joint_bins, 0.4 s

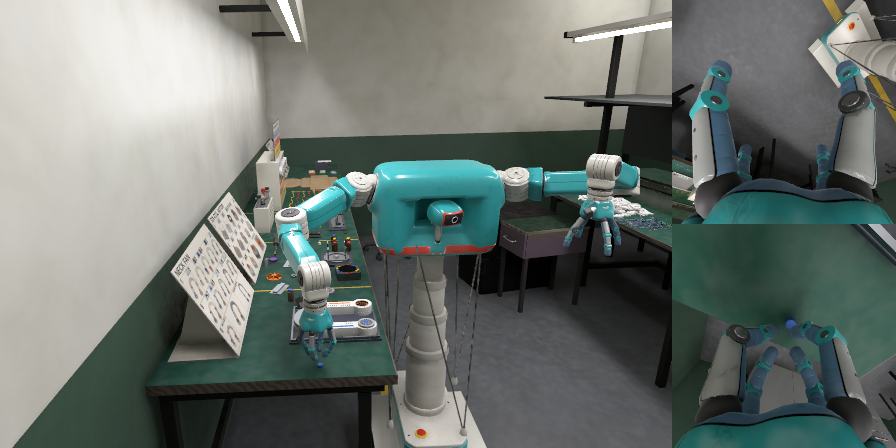R joints 61 58 -61 67 -97 82 125, 549 -421 852, 0 0 -100, 27 96 0, 25, tips 0 -20 123, 19 0 123, 0 19 123, -19 0 123. L joints 65 81 -39 114 -78 107 -40, 394 360 1071, 0 0 -100, 0 -100 0, 126, tips 0 73 123, 73 0 123, 0 -73 123, -73 0 123. Torso joints 437. Base. Camera 1579 -392 1516, -96 3 -30, 3 100 -2

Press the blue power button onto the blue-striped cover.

121 128 128 134 126 120 132 50 128 128 128 128 128 128 128 128 128 128 128 128 128 128 128 128 128 128 128 255 128 128 128 128 128 128 128 128 128 128 128 128 128 128 128 128
